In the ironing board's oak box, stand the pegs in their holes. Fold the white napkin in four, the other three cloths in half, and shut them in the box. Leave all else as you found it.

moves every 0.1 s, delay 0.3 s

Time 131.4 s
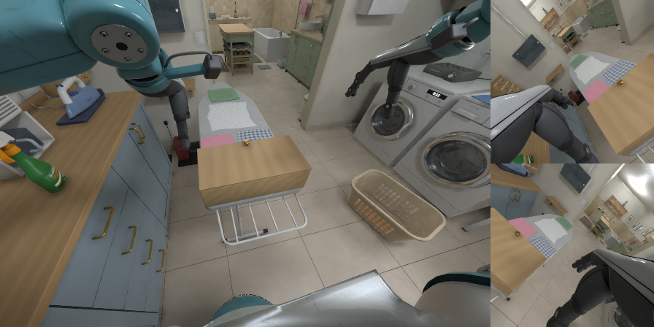C546 R573543345500600500473500596096t515488623i521606624m504606625e625509266 L465548326500600500527500404096t515512623i521394624m504394625e405514275 E485547

hold
B500496500
B500486500
B500473500
B500460500
B500450500
B500443500
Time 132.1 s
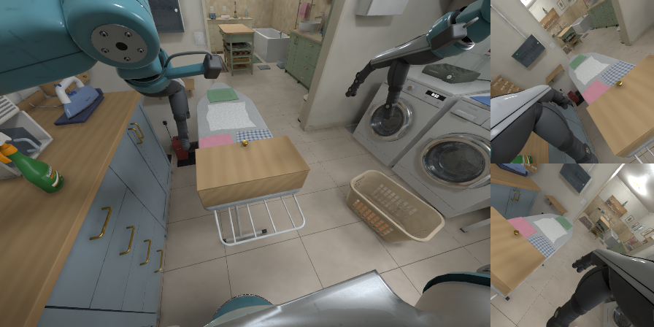C546 R573542345500600500473500596096t515488623i521606624m504606625e625509266 L465548326500600500527500404096t515512623i521394624m504394625e404514275 E485547

B500440500
B500440500
B500443499
B500449499
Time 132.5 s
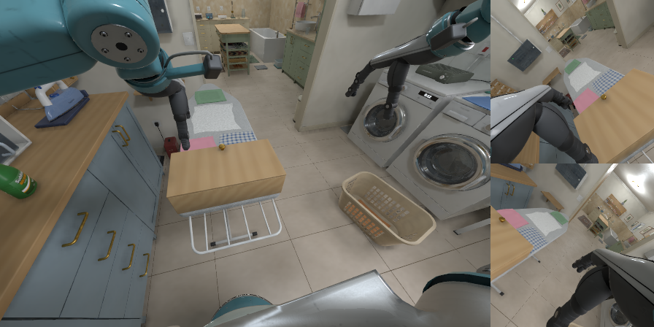C546 R573543345500600500473500596096t515488623i521606624m504606625e622509265 L465548326500600500527500404096t515512623i521394624m504394625e402514275 E485547

B500458500
B500469500
B500483500
B500494501
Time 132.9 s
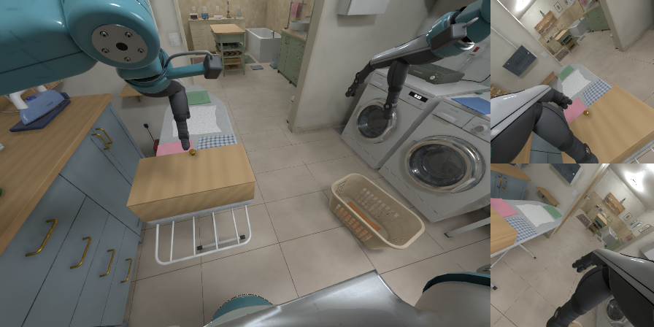C546 R573543345500600500473500596096t515488623i521606624m504606625e622509265 L465548326500600500527500404096t515512623i521394624m504394625e402514275 E485547

B500497505
B500492511
B500484518
B500477525
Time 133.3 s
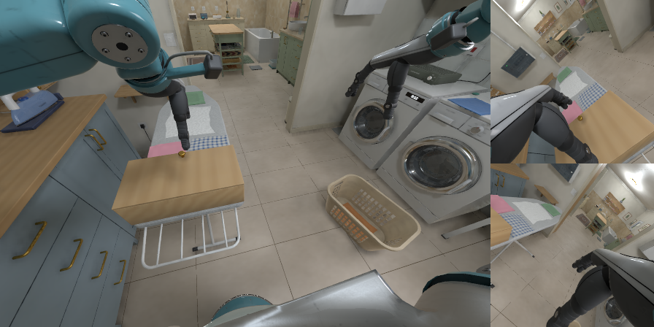C546 R573542345500600500473500596096t515488623i521606624m504606625e626509266 L465548326500600500527500404096t515512623i521394624m504394625e405514276 E485547

B501471532
B501466538
B502462543
B502457549
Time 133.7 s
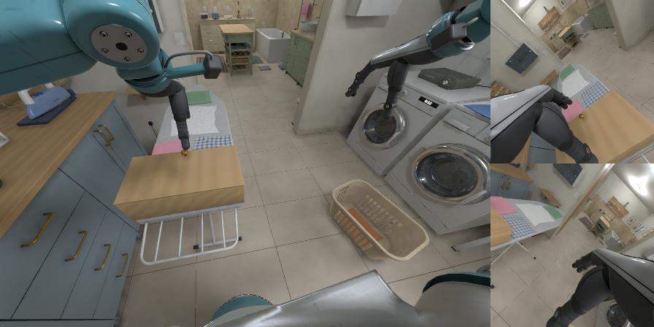C546 R573543345500600500473500596096t515488623i521606624m504606625e624509264 L465548326500600500527500404096t515512623i521394624m504394625e404514276 E485547

B502452555
B503448559
B503445563
B504441568
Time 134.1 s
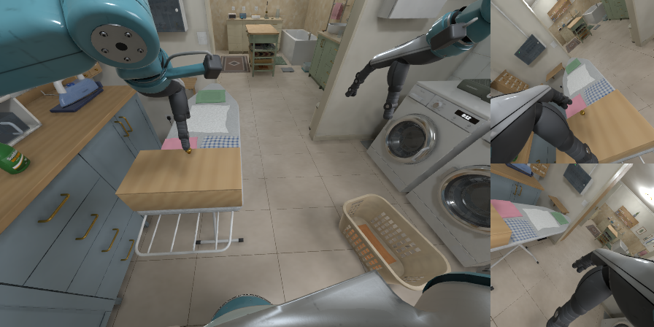C546 R573543345500600500473500596096t515488623i521606624m504606625e625509266 L465548326500600500527500404096t515512623i521394624m504394625e405514275 E485547

B504438572
B505435575
B505433577
B505431579
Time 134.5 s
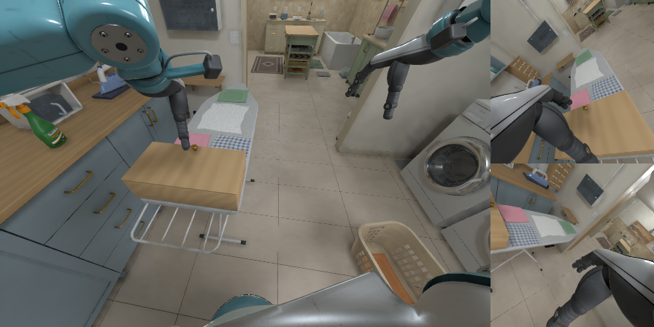C546 R573543345500600500473500596096t515488623i521606624m504606625e623509262 L465548326500600500527500404096t515512623i521394624m504394625e403514277 E485547

B505429581
B505428582
B505428582
B506429582
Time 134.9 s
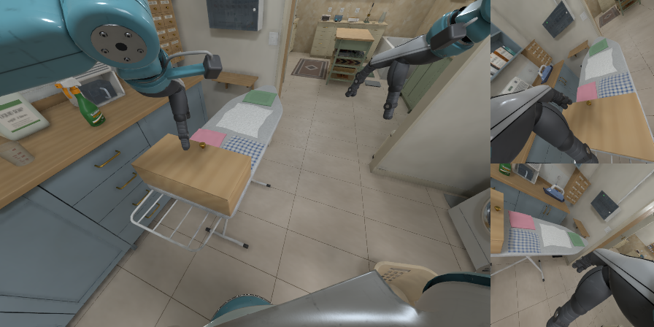C546 R573543345500600500473500596096t515488623i521606624m504606625e625509267 L465548326500600500527500404096t515512623i521394624m504394625e405514276 E485547

B506429582
B505430581
B505431579
B505433576
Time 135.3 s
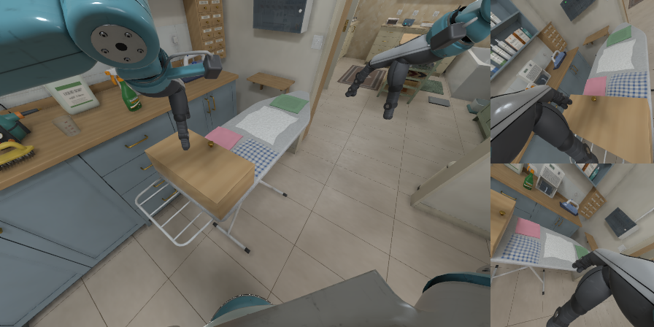C546 R573543345500600500473500596096t515488623i521606624m504606625e625509266 L465548326500600500527500404096t515512623i521394624m504394625e405514275 E485547

B505436573
B504439571
B503442567
B503445562
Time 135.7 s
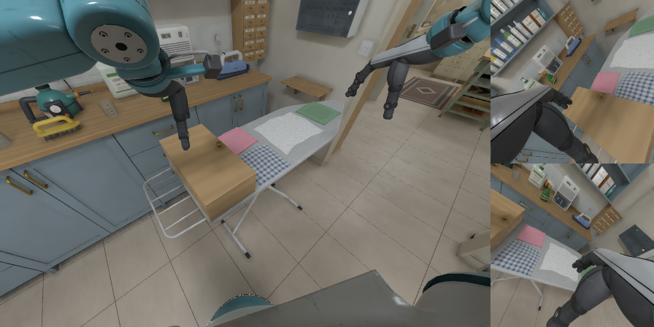C546 R573543345500600500473500596096t515488623i521606624m504606625e625509266 L465548326500600500527500404096t515512623i521394624m504394625e404514275 E485547

B503449558
B502454553
B502459548
B502464542
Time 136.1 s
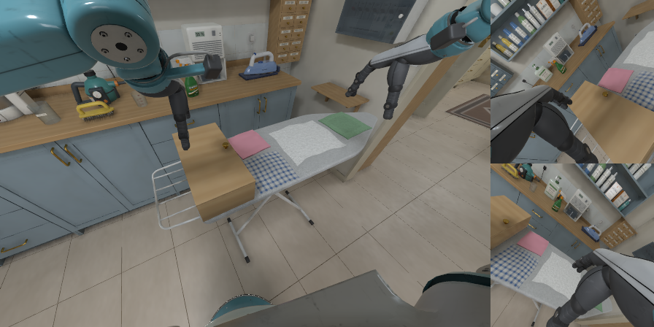C546 R573543345500600500473500596096t515488623i521606624m504606625e623509263 L465548326500600500527500404096t515512623i521394624m504394625e403514277 E485547

B501469536
B500474529
B500480523
B500486517
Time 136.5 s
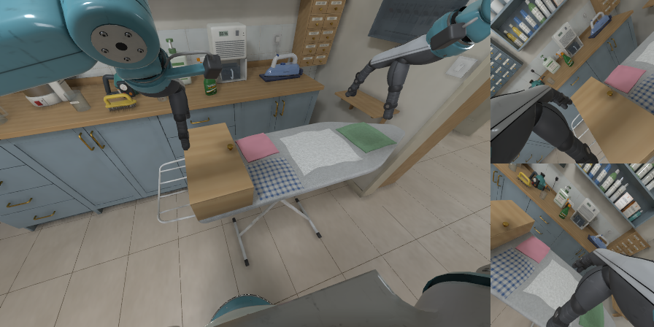C546 R573543345500600500473500596096t515488623i521606624m504606625e625509266 L465548326500600500527500404096t515512623i521394624m504394625e404514275 E485547

B500491510
hold
hold
hold
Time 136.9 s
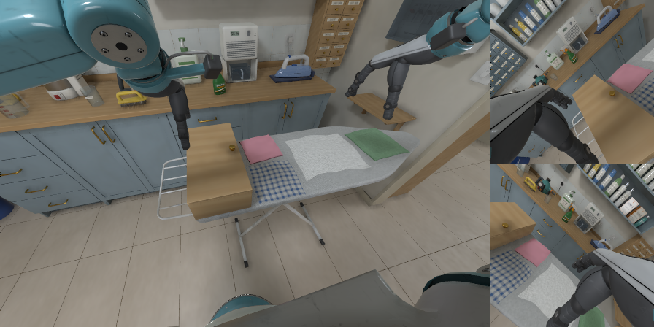C546 R573543345500600500473500596096t515488623i521606624m504606625e625509266 L465548326500600500527500404096t515512623i521394624m504394625e404514276 E485547

hold
hold
hold
B501496500
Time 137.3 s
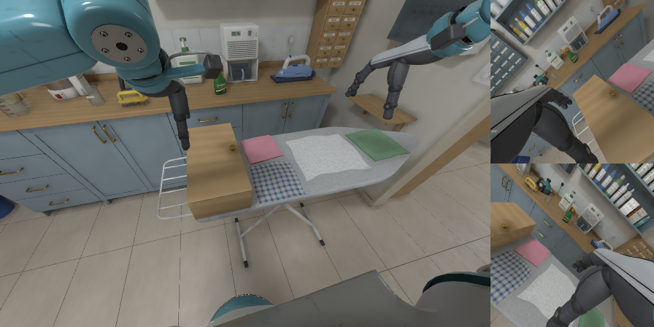C546 R573543345500600500473500596096t515488623i521606624m504606625e625509266 L465548326500600500527500404096t515512623i521394624m504394625e405514275 E485547

B505487500
B510474500
B515462501
B519453501
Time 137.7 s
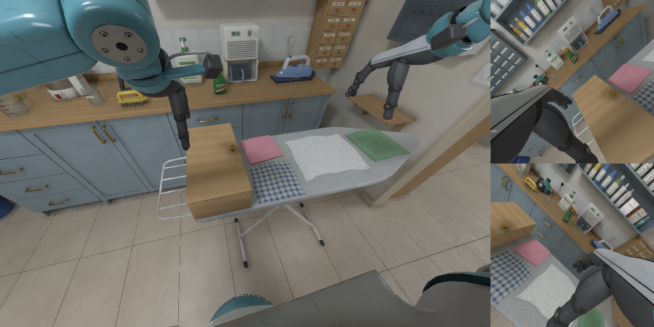C546 R573542345500600500473500596096t515488623i521606624m504606625e626509267 L465548326500600500527500404096t515512623i521394624m504394625e406514276 E485547

B521447501
B522444500
B521445500
B519450501
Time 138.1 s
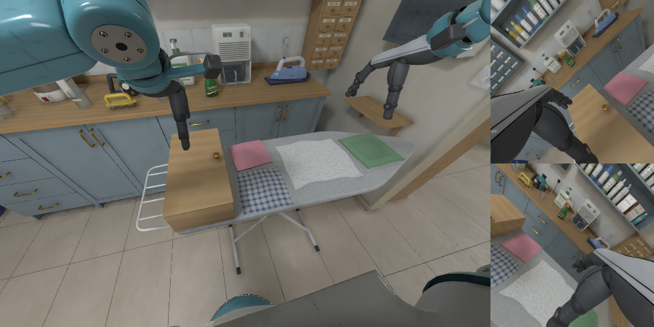C546 R573543345500600500473500596096t515488623i521606624m504606625e623509264 L465548326500600500527500404096t515512623i521394624m504394625e402514273 E485547

B517458501
B513468501
B508480500
B503492500
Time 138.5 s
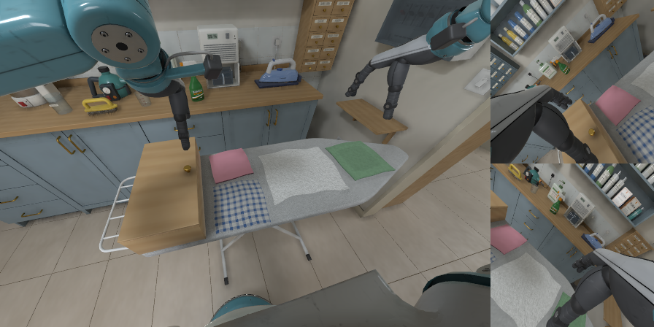C546 R573543345500600500473500596096t515488623i521606624m504606625e624509266 L465548326500600500527500404096t515512623i521394624m504394625e404514275 E485547

hold
hold
hold
hold
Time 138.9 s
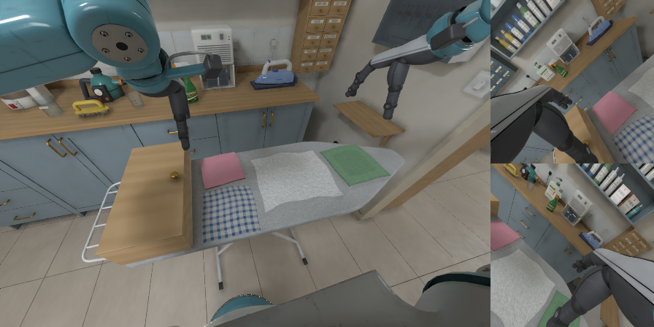C546 R573543345500600500473500596096t515488623i521606624m504606625e625509266 L465548326500600500527500404096t515512623i521394624m504394625e404514275 E485547

hold
hold
hold
hold
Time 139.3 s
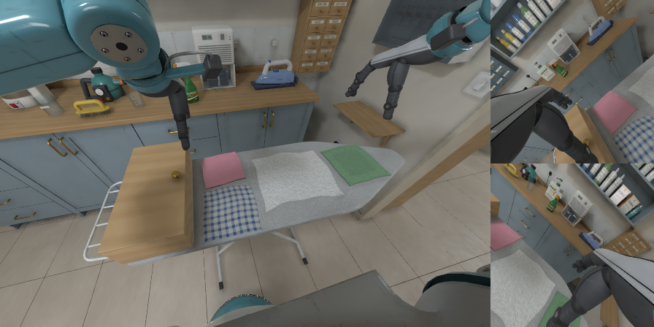C546 R573543345500600500473500596096t515488623i521606624m504606625e625509266 L465548326500600500527500404096t515512623i521394624m504394625e404514275 E485547

E502500
E519497
E546492
E570488
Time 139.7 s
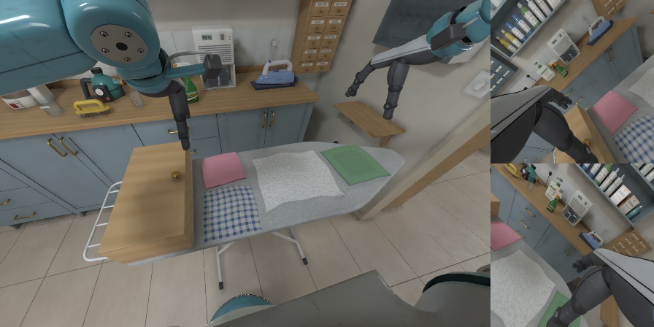C546 R573543345500600500473500596096t515488623i521606624m504606625e625509266 L465548326500600500527500404096t515512623i521394624m504394625e405514275 E485547

E576487
E560490
hold
hold
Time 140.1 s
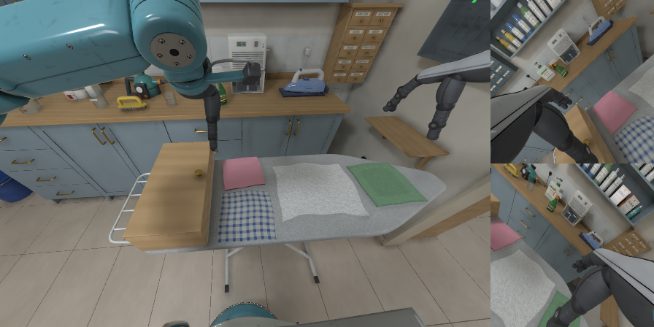C544 R599544323500600500497500600096t515488623i521606624m504606625e630510234 L490549331500600500503500400096t515512623i521394624m504394625e419515296 E499544

hold
hold
hold
hold
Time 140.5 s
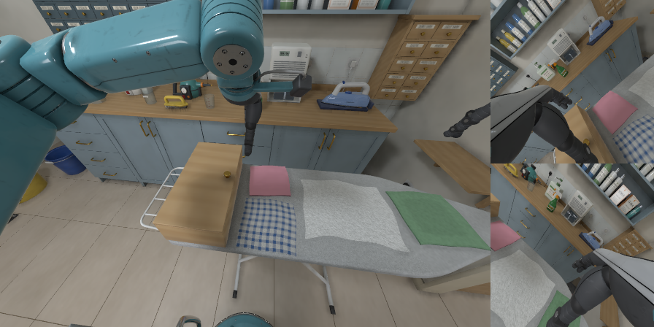C542 R610544310500600500509500600096t515488623i521606624m504606625e630510218 L502550331500600500491500400096t515512623i521394624m504394625e427515305 E506543

Lm500501500
L498503501t500497501i500502501
L495506503t500491503i500506502m500503501
L491512506t500496501i500504501m500505500
L488516508500501500500t500495501i500505501m500503500
L486519509t500485502i500511502m500506500
L485520509t500497500i500499499m500503500
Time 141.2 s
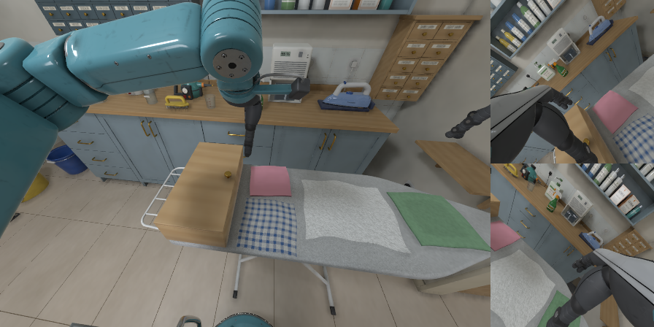C542 R610544310500600500509500600096t515488623i521606624m504606625e630510218 L501551331500600500491500400096t515509624i521397625m504395625e426516305 E506543

L485520509t500499499i500500498m500508500
L485521509500501500500t500501498i500498497
L485521509t500493499m500511500
L485520509t500490500i500506499m500506500
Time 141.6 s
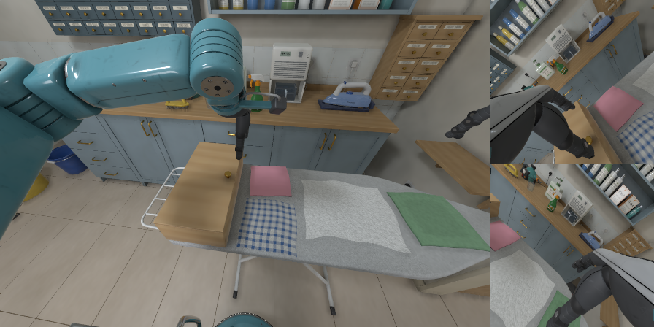C542 R610544310500600500509500600096t515488623i521606624m504606625e630510218 L495560335500600500490500401079t515499626i521408628m504401626e419523305 E506543

L486521508t500490500i500510500m500509500
L488521508500501500500t500496500i500511500m500505500
L490523506t499497500i500504500m500505500e490510497
L493524504t499497500i500504500m500505500e493510498
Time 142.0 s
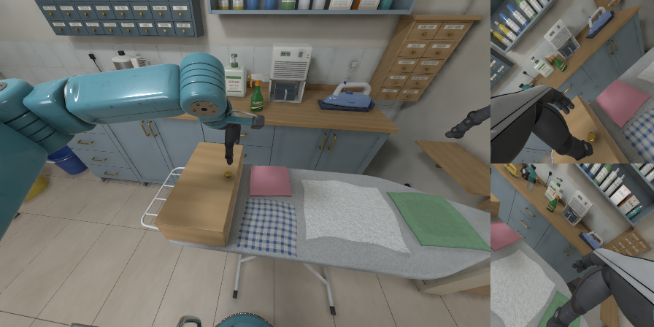C542 R610544310500600500509500600096t515488623i521606624m504606625e630510218 L489567339500600500489500401069t516494624i521409625m504411626e414527304 E506543

L496524503m500505500e496512499
L498522502t500496500m500504500e497511499
L499518500t501493499i500505499m500503499
L500512500t501484498i500511499m500506499
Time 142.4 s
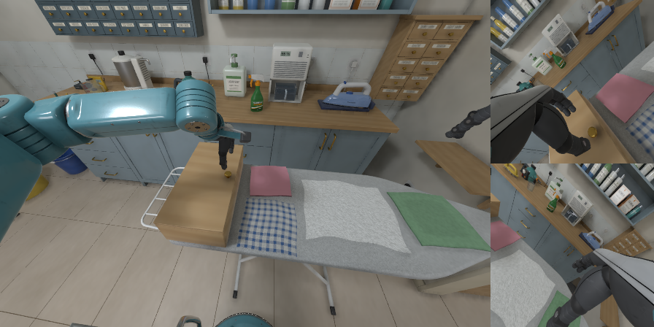C542 R610544310500600500509500600096t515488623i521606624m504606625e630510218 L485578341500600500488500401054t515488625i521420626m504418626e409533303 E506543

L500506500t500498500i500502500m500501500
Lt500504500i500496500m500499500
hold
hold
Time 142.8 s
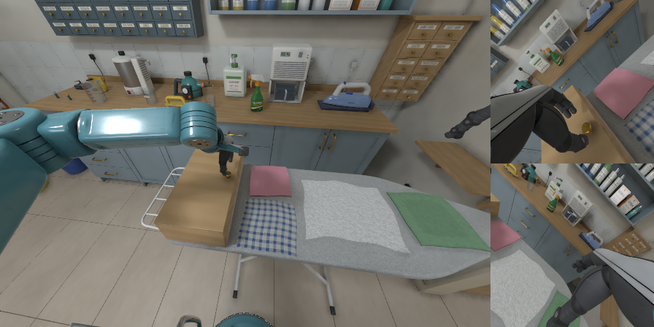C542 R610544310500600500509500600096t515488623i521606624m504606625e630510218 L484585342500600500488500401037t516477624i521428625m504424625e409537303 E506543

L500502500
L500506500t500499500i500502500m500502500
L501512500t500494500i500503500m500501500
L501516500t500498500i500502500m500501500
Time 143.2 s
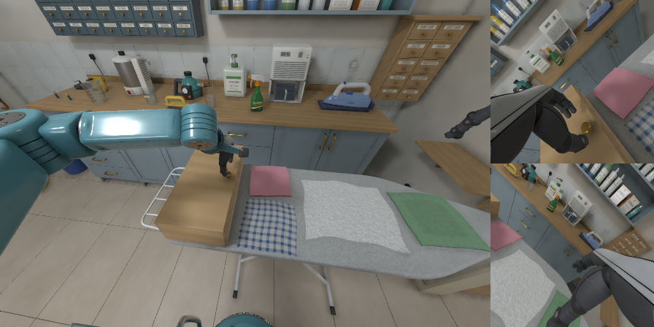C542 R610544310500600500509500600096t515488623i521606624m504606625e630510218 L484585342500600500488500401047t515484624i521422625m504422625e409537303 E506543

L501517500t500495500i500503500m500502500
L500517500t501488498i500508499m500505499
L500513500t500500501i501500500m500500501
L500508500t500493499i500505500m500503500
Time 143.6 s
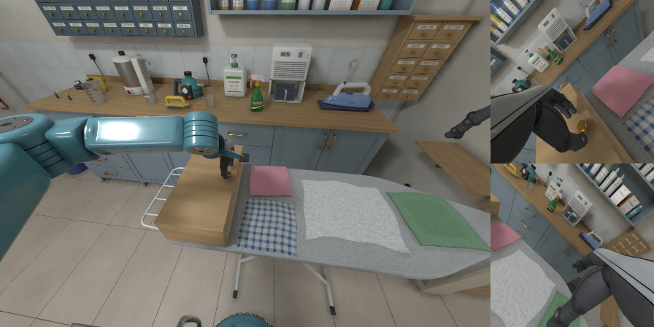C542 R610544310500600500509500600096t515488623i521606624m504606625e630510218 L485591342500600500488500401043t515481624i521424625m504423625e409540303 E506543

L501504500t499506501i500497501m500500501
hold
Lm500499500
Lt500498500i500502500m500503500
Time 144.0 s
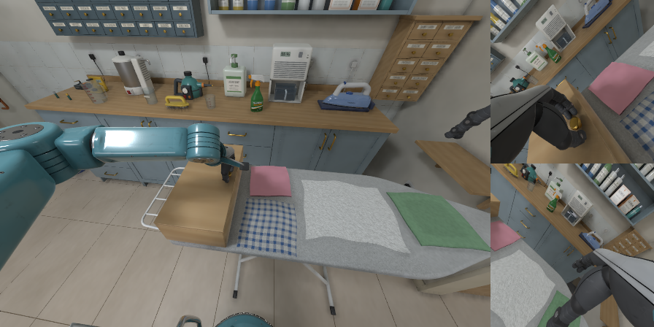C542 R610544310500600500509500600096t515488623i521606624m504606625e630510218 L485596342500600500488500401033t516475624i521429625m504426625e409542303 E506543

Lt500495500i500505500m500505500
hold
Lt500496500i500505500m500505500
Lt500496500i500505500m500505500
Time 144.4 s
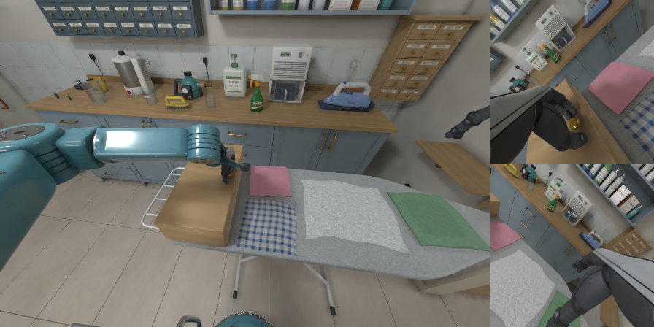C542 R610544310500600500509500600096t515488623i521606624m504606625e630510218 L485595342500600500488500401036t515478624i521428625m504428625e409542303 E506543

Li500505500m500505500
Lt500497500i500506500m500505500
Lt500496500i500506500m500505500
Lt500496500i500506500m500505500
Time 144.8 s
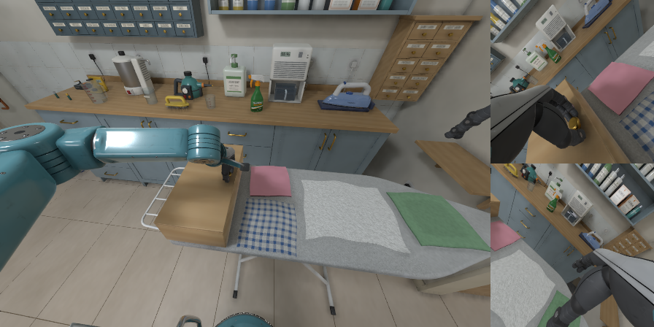C542 R610544310500600500509500600096t515488623i521606624m504606625e630510218 L485595342500600500488500401026t515473624i521432626m504433625e409542303 E506543

Lt500499500i500507500m500505500
Lt500502500i500507500m500505500
Lt500499500i500503499m500501500
Lt501484496i499510496m500504498
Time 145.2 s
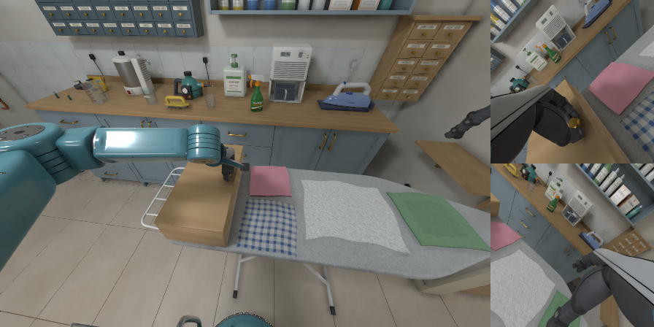C542 R610544310500600500509500600096t515488623i521606624m504606625e630510218 L485595342500600500488500401016t515470624i521439626m504440626e409542303 E506543

Lt503470489i499518492m500507496
Lt504463483i499524489m500511494
Lt503468485i499522490
Lt504467484i499523489m501511494
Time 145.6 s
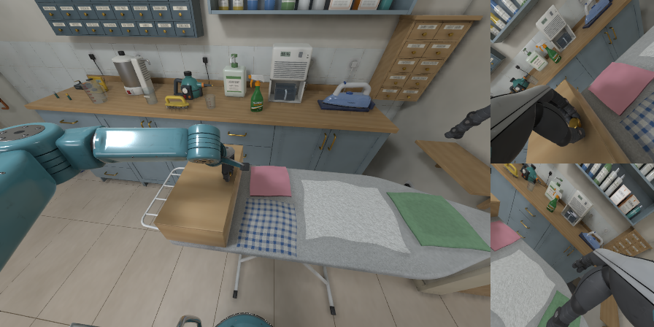C542 R610544310500600500509500600096t515488623i521606624m504606625e630510218 L485595342500600500488500401013t515470624i521442626m504442626e409542303 E506543

Lt505465483i500524488m501512494
Li501524489
L499500500m501511495
hold
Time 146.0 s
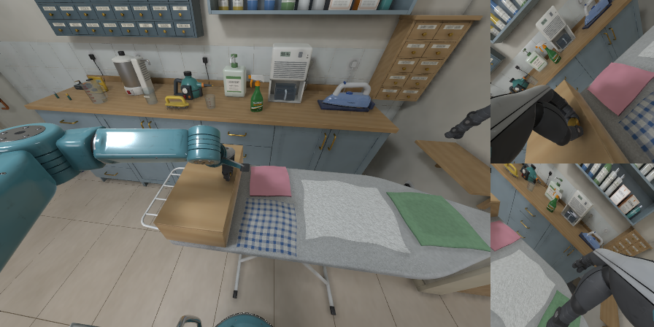C542 R610544310500600500509500600096t515488623i521606624m504606625e630510218 L485596342500600500487500401009t514467624i518443625m503443625e409543303 E506543

L500499500499500500500
L499497500499500498500
L498494501499500496500
L497490501499500494500
L496487501499500492500
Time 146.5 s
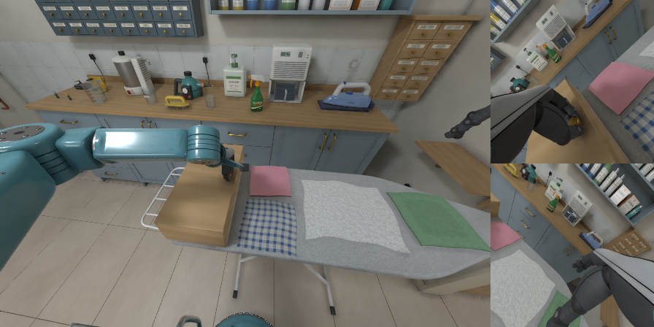C542 R610544310500600500509500600096t515488623i521606624m504606625e630510218 L485596342500600500488500401008t516467624i521443625m504445625e409543303 E506543

L495484501498501490500e481495491
L493483501498501489500e479495489
L492483501498500488500e480497488
L491484502498500488500t502465484
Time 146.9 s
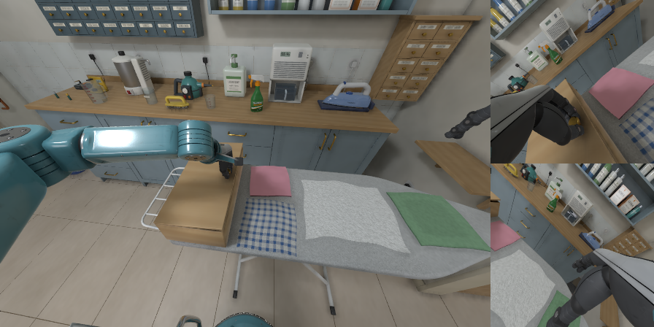C542 R610544310500600500509500600096t515488623i521606624m504606625e630510218 L484591342511599499488500401008t516467624i522443625m504445625e403542300 E506543

L491484502498500489500
L490485502498500489500
L490487502498500490500
L492491502499500492500
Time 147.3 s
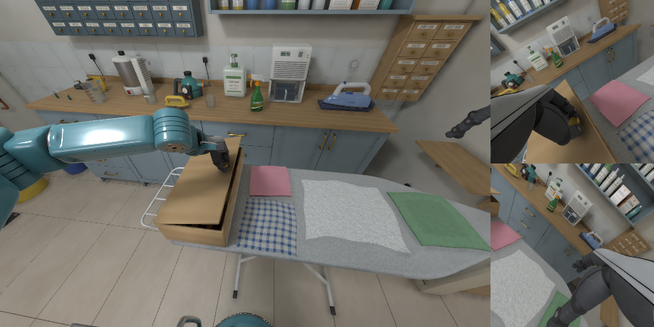C542 R610544310500600500509500600096t515488623i521606624m504606625e630510218 L482585342527596497488500401008t516467624i522443625m504445625e396541296 E506543

L494495501499500496500
L496497501499500498500
hold
hold
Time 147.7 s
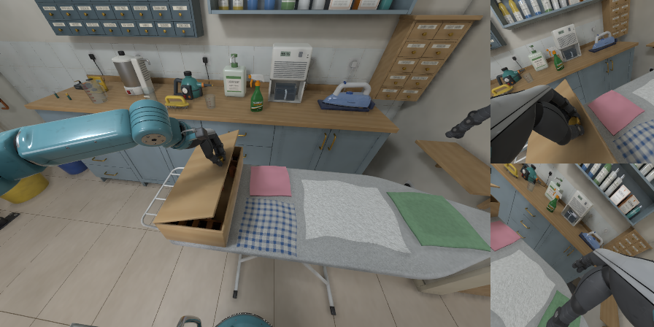C542 R610544310500600500509500600096t515488623i521606624m504606625e630510218 L479579342540591495488500401008t516467624i522443625m504445625e389541291 E506543

hold
L496498501500501498500
L493494502499501494500
L488489502498500490500
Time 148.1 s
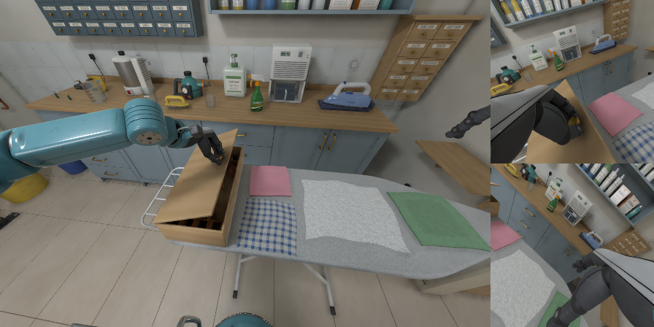C542 R610544310500600500509500600096t515488623i521606624m504606625e630510218 L479578342543590495488500401008t516467624i522443625m504445625e389541290 E506543

L485487502498500488500t501466483m501510494
L482486503498500486500
L480486503498500485500
L478486503498500484500
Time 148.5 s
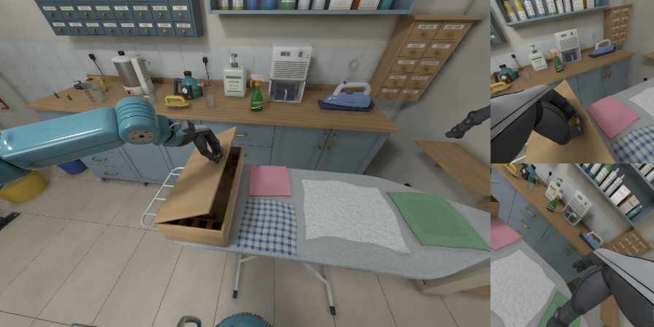C542 R610544310500600500509500600096t515488623i521606624m504606625e630510218 L476574342552585494488500401008t516466624i522443625m504445625e383542284 E506543

L477488503497501484500
L477489503497501484500
L476491503497500484500
L475492503498500484500
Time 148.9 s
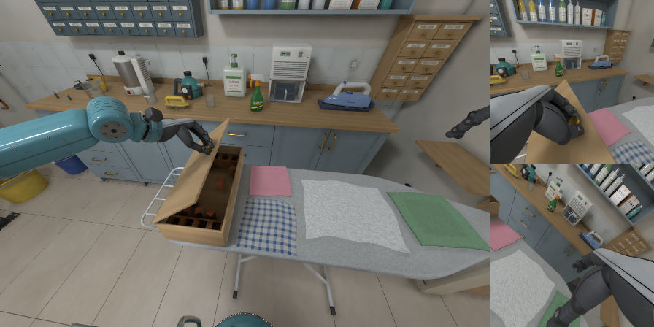C542 R610544310500600500509500600096t515488623i521606624m504606625e630510218 L471568343568573492488501401008t516466624i522443625m504445625e378542277 E506543

L475494504498500485500
L475496504497501485500
L474497504497501484500
L473499504498500484500
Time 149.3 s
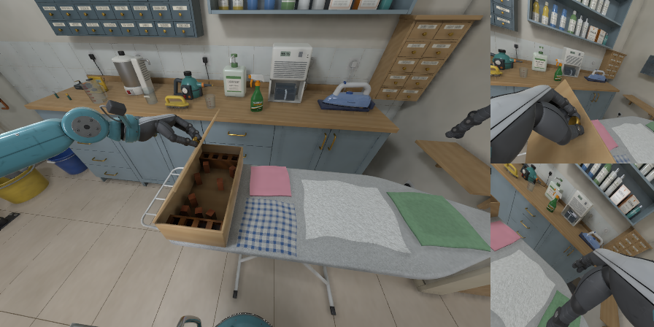C542 R610544310500600500509500600096t515488623i521606624m504606625e630510218 L462562344584554490488500401008t516466624i522443625m504445625e373544269 E506543

L473500504498500484500
L474502504498501484500
L475504504498501484500
L476505503498501485500
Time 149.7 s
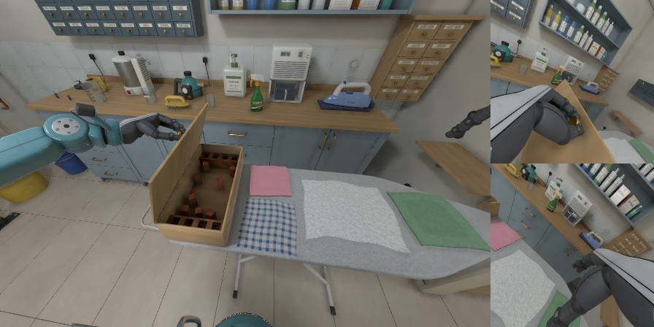C542 R610544310500600500509500600096t515488623i521606624m504606625e630510218 L451559346595529489488500401008t516466624i522443625m504445625e370548262 E506543

L478506503498500487500
L481506503498500489500
L484507502498501491500
L488507502499501493500t500466483
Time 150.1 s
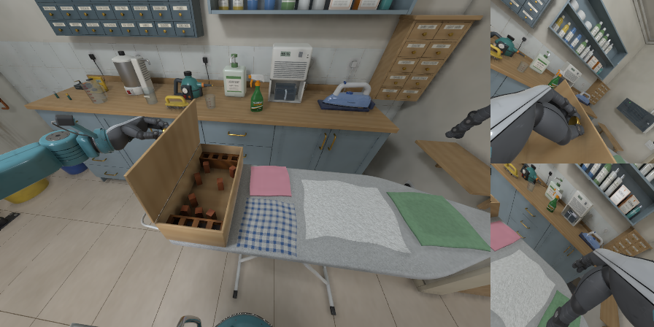C542 R610544310500600500509500600096t515488623i521606624m504606625e630510218 L443558347599508488488500401008t516467624i522443625m504445625e370553260 E506543

L491506501499500495500
L495505500
L498504500500501500500
hold
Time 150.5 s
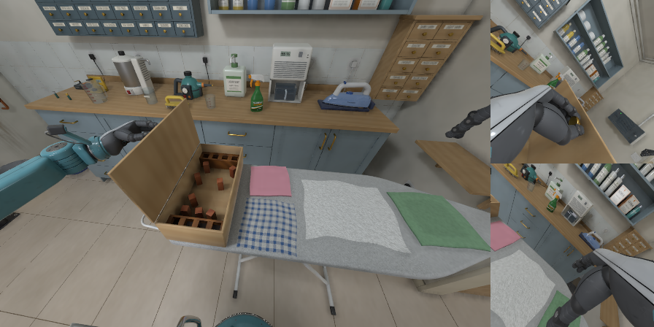C542 R610544310500600500509500600096t515488623i521606624m504606625e630510218 L436559348599493488488500401008t516467624i522443625m504444625e373562259 E506543

hold
L497503500500501499500
L493502501500501498500
L492503501500501498500
